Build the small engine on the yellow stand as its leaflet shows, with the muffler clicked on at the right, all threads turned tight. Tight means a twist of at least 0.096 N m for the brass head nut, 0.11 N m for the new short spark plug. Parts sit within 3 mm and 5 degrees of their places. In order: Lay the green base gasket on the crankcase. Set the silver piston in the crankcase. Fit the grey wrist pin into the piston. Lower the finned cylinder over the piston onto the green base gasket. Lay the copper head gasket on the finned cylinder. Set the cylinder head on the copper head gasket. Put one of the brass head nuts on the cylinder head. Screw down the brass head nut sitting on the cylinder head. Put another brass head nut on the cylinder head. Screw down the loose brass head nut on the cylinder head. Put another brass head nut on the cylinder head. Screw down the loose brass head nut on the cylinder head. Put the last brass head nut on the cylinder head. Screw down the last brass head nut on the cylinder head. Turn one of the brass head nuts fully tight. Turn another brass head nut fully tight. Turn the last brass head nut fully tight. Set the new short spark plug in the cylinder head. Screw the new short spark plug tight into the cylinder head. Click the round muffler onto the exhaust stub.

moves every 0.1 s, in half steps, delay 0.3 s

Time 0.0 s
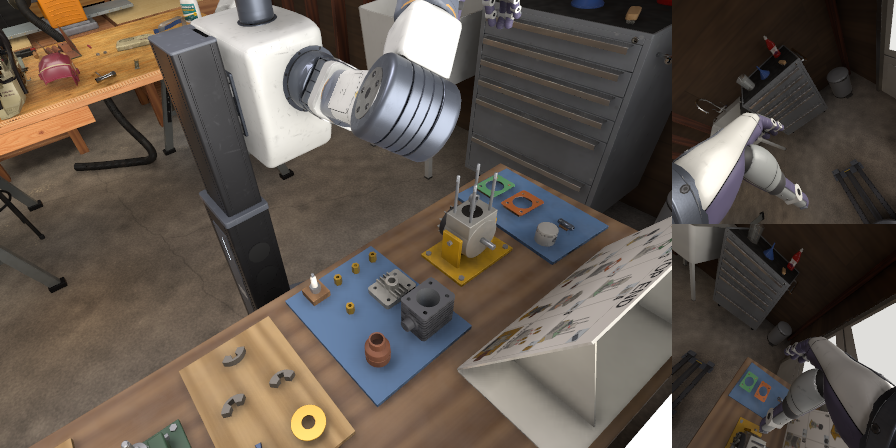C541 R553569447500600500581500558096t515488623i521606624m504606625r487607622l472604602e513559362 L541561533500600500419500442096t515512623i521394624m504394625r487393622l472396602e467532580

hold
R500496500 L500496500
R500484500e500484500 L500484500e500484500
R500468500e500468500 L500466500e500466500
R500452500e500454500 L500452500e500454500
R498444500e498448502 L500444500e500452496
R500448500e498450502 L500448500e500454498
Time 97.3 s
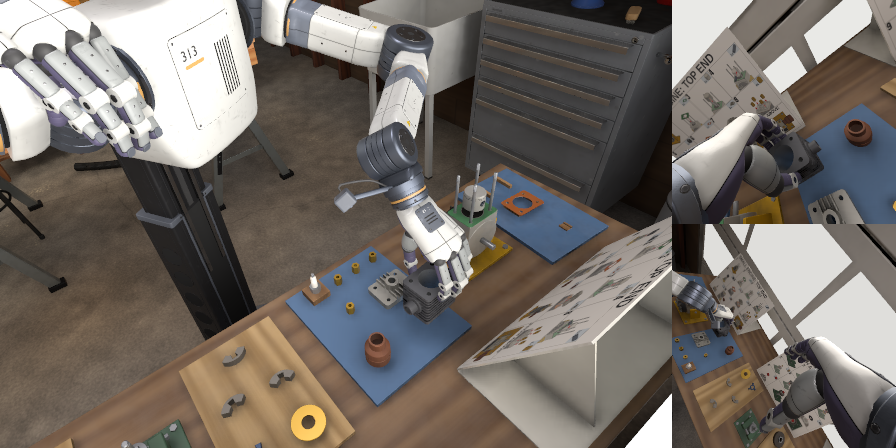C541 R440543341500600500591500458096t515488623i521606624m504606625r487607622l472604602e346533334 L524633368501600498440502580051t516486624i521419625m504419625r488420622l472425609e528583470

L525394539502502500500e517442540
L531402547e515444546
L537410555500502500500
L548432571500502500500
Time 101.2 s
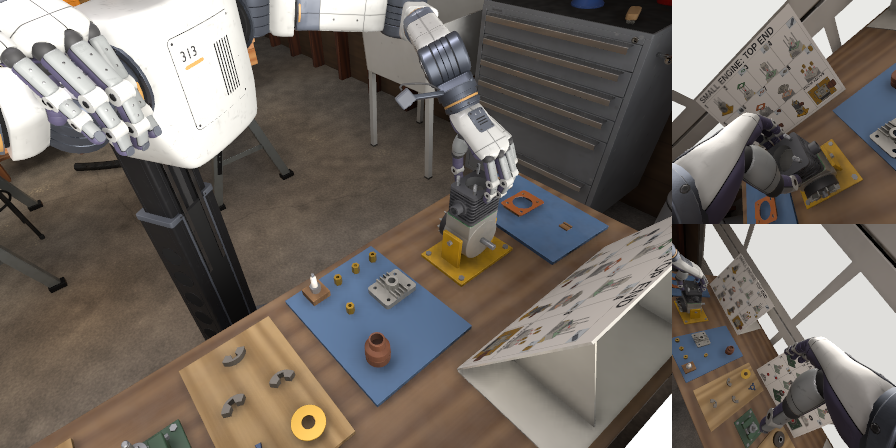C541 R440543341500600500591500458096t515488623i521606624m504606625r487607622l472604602e346533334 L550623405501600499445501583059t515490625i521416626m504416626r487416622l472421609e531578509

Lt500499500
Lt500497500l501501501
hold
Ll501500500
Ll500499500
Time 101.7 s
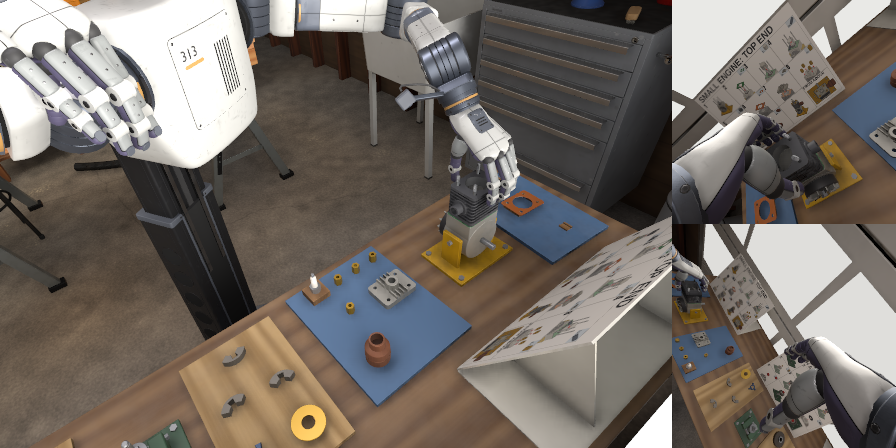C541 R440543341500600500591500458096t515488623i521606624m504606625r487607622l472604602e346533334 L550623405501600499445501583072t515497624i521410626m504410626r487410622l472408608e531578509

L500494500t500499500i500502500m500501500r500502500l500499500
L500472500t500496501i500501500e504478500
L504448502t500499500i500501500
L520436517500502500500t500496500m500501500
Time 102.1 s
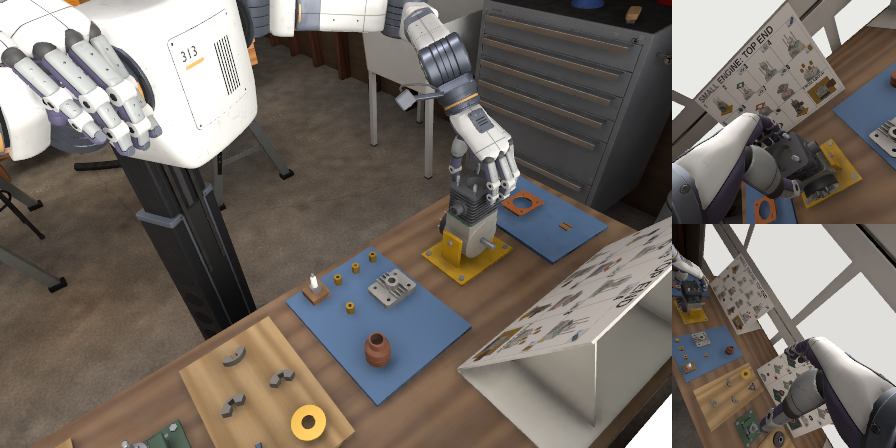C541 R440543341500600500591500458096t515488623i521606624m504606625r487607622l472604602e346533334 L550623405501600499445501583071t515496624i521410626m504410626r487410622l473409609e531578509

L539440535
L565458554t500502500
L578478564500502500500t500503500
L586494570
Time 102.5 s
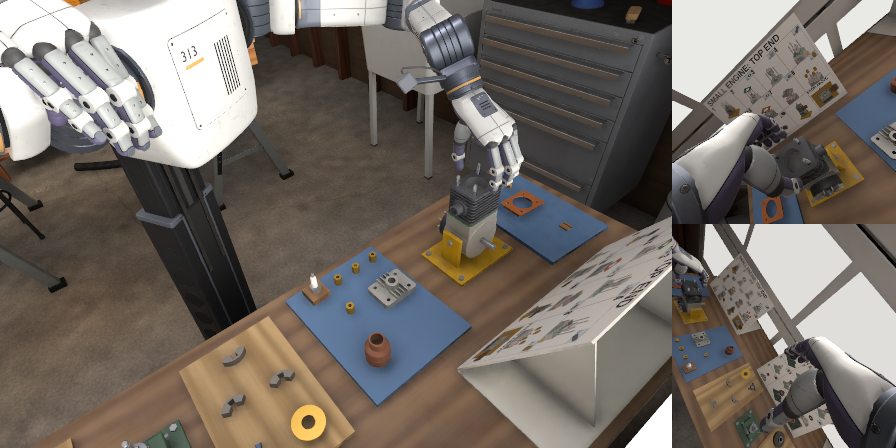C541 R440543341500600500591500458096t515488623i521606624m504606625r487607622l472604602e346533334 L552612407501600499446501584066t515492625i521411626m504412626r487411622l473410609e531571512

L584506568500502500500
L578528564500502500500e489506532
L569552556e489512526
L551580541500502500500
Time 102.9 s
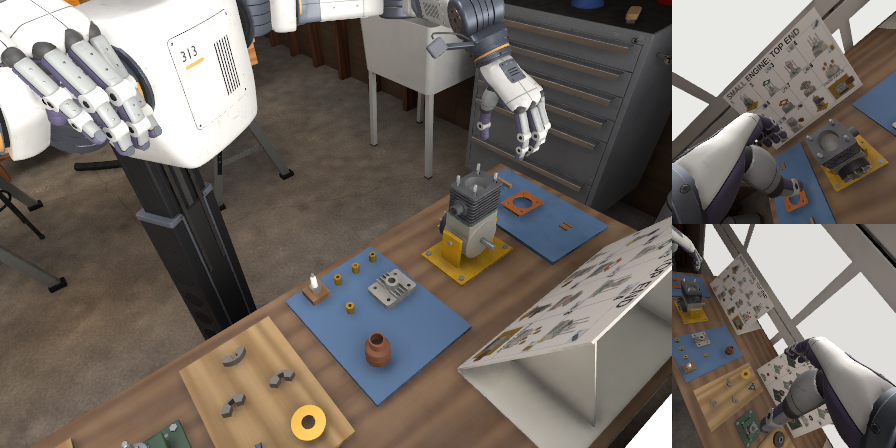C541 R440543342500600500591500458096t515488623i521606624m504606625r487607622l472604602e346533334 L570609422501600499447501585068t515494625i521411626m504412626r487411622l473410609e529571520

L535596527
L525604521
L524606519
L522606519
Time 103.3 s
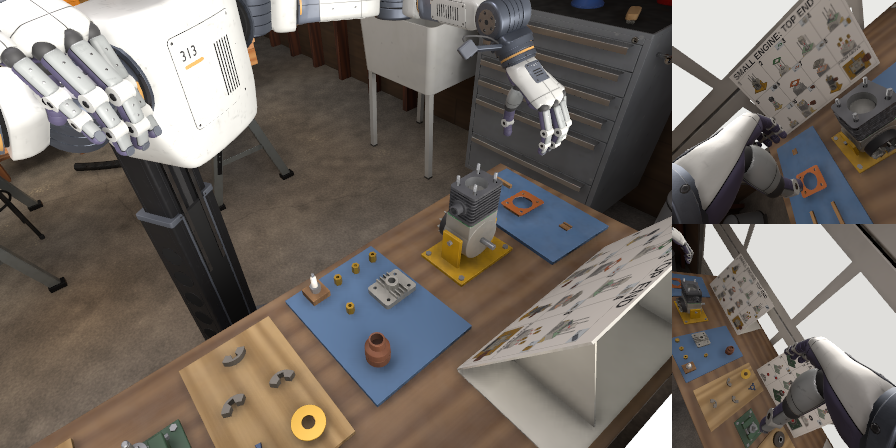C541 R440543342500600500591500458096t515488623i521606624m504606625r487607622l472604602e346533334 L581623431500600499448501585068t515494625i521411626m504412626r487411622l473410609e527576523

L520602517
L518584514e494530490
L514562510e496520490
L508534506
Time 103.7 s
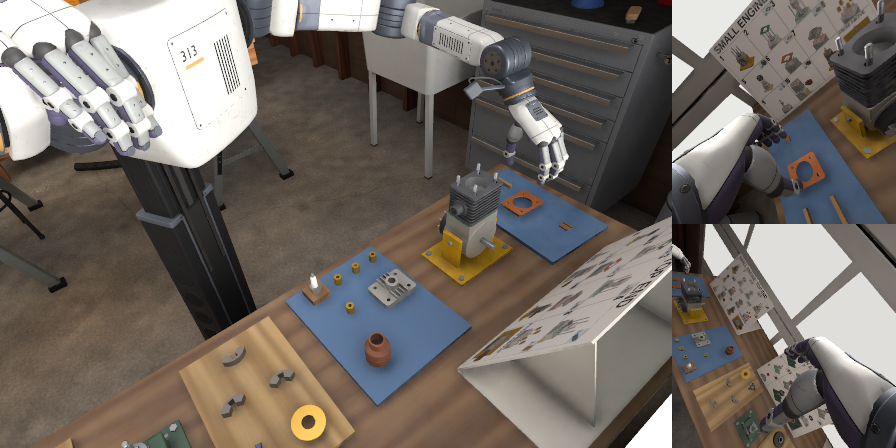C541 R440543341500600500591500458096t515488623i521606624m504606625r487607622l472604602e346533334 L585642434500600499448501585068t515494625i521411626m504412626r487411622l473410609e526585522

hold
hold
hold
hold
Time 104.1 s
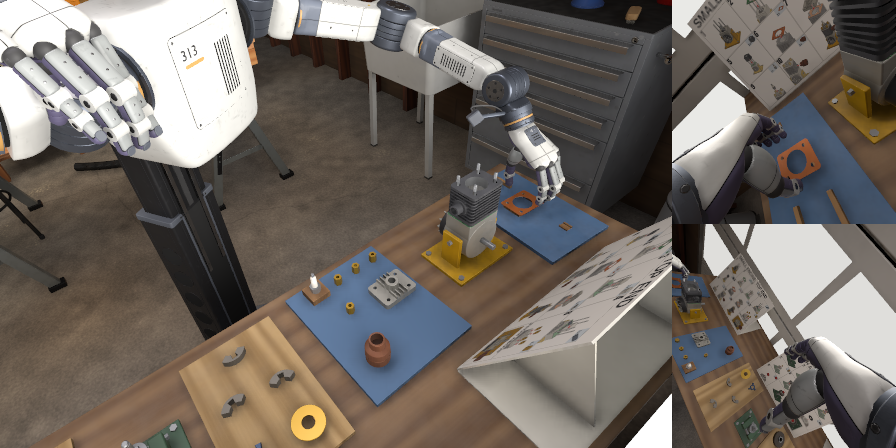C541 R440543341500600500591500458096t515488623i521606624m504606625r487607622l472604602e346533334 L588653436501600499448501585068t515494625i521411626m504412626r487411622l473410609e525588520

hold
L500516498498502498500
L500530498
L498538500
L500532500
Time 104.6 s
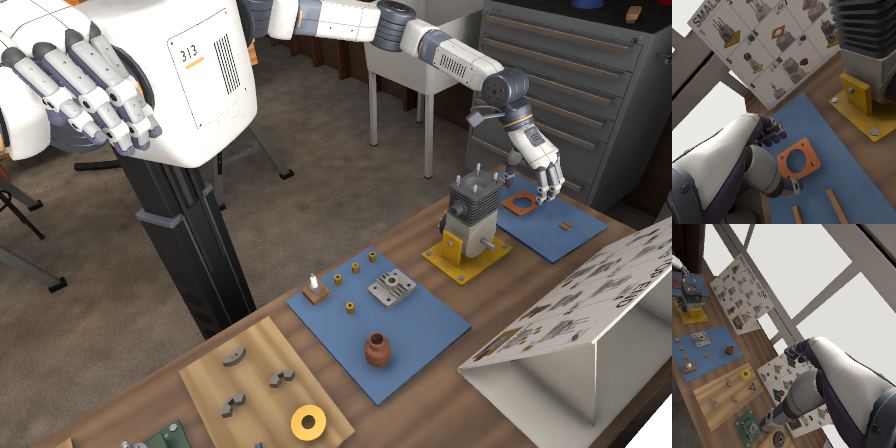C541 R440543341500600500591500458096t515488623i521606624m504606625r487607622l472604602e346533334 L587655436501600498449502586068t515494625i521411626m504412626r487411622l473410609e525588520

L500522500
hold
L500500500
hold
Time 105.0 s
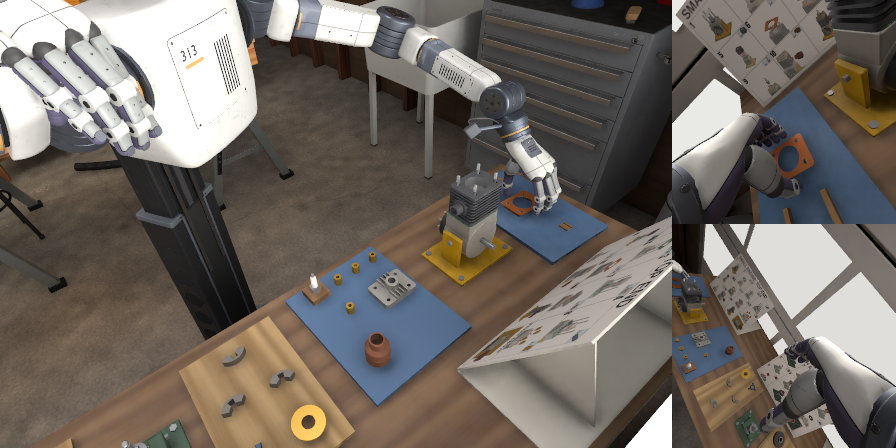C541 R440543341500600500591500458096t515488623i521606624m504606625r487607622l472604602e346533334 L587660436501600498449502586068t515494625i521411626m504412626r487411622l473410609e524591519

Lt501496500i500503500m500503500
Lt501495500
Li500503500m500503500
Lt501497500i500503500m500503500
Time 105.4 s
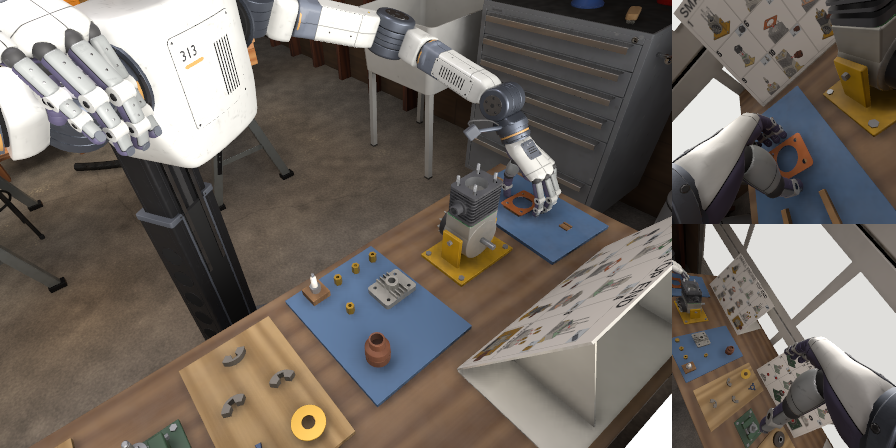C541 R440543341500600500591500458096t515488623i521606624m504606625r487607622l472604602e346533334 L587660436502600498449502586064t515493625i521413626m504413626r487411622l473410609e524592519

Lt500498500
Lt500498500i500503500m500503500
Lt500498500m500503500
hold
Lm500503500
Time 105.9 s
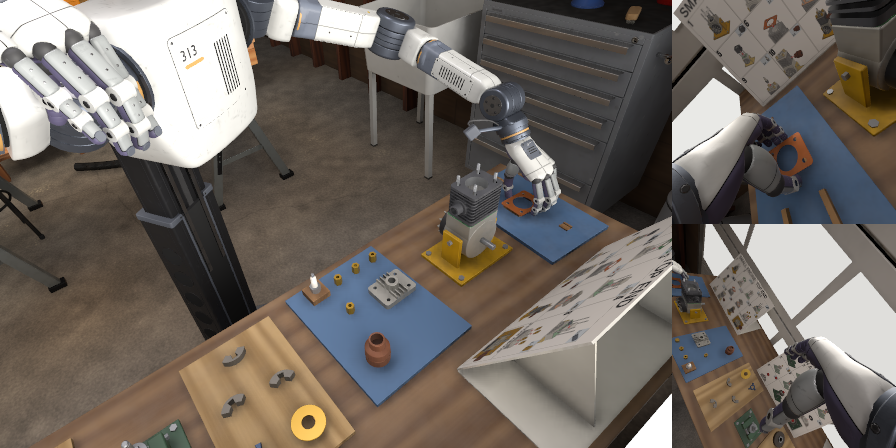C541 R440543341500600500591500458096t515488623i521606624m504606625r487607622l472604602e346533334 L587660436502600498449502586057t516489625i521417626m504417626r487411622l473410609e524592519

hold
hold
L498472498m501502500
L496444496
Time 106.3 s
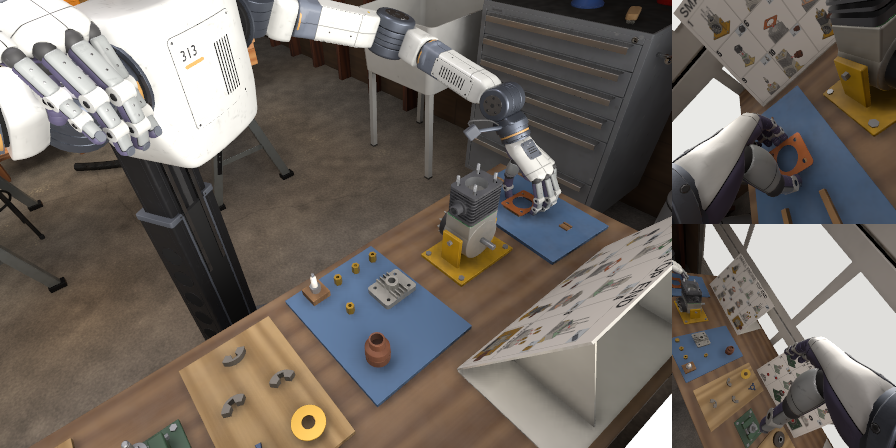C541 R440543341500600500591500458096t515488623i521606624m504606625r487607622l472604602e346533334 L587660436502600498449502586056t516489625i521418626m504419626r487411622l473410609e524592519

L488418490m501501500
L478412483e508456518
L473404477500498500500
L469406475
